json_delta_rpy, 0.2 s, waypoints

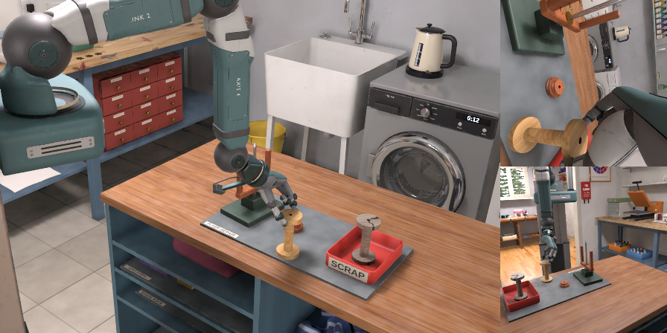R 586 -34 120, 31 -46 -83, 83 56 0, 35, tips 15 11 124, 15 79 125, 6 44 73. Camera -129 -1059 867, 45 77 -45, 87 -49 3

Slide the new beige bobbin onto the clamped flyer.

{"arm": {"position": {"x": 0.1, "y": 0.0, "z": 6.4}, "rotation": {"roll": -0.1, "pitch": 0.0, "yaw": -0.2}, "grip": 0.20, "thumb": {"thumb_x": 1.0, "thumb_y": 19.0, "thumb_z": -2.5}, "index": {"index_x": 2.0, "index_y": -18.9, "index_z": -3.5}, "middle": {"middle_x": 0.0, "middle_y": 0.0, "middle_z": -3.0}}}
